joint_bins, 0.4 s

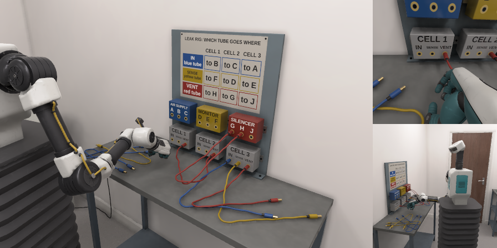R joints -6 23 106 16 -51 57, 469 -324 44, 33 43 -84, 80 -60 0, 11, tips 18 29 106, 17 65 108, 6 43 75, -10 40 66, -22 39 60. Torso joints 442. Base. Camera -542 -894 636, 86 36 -36, 39 -92 1

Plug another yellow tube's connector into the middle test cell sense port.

129 125 129 125 125 127 29 128 128 128 128 128 128 128 128 128 128 128 128 128 128 128 128 146 176 138
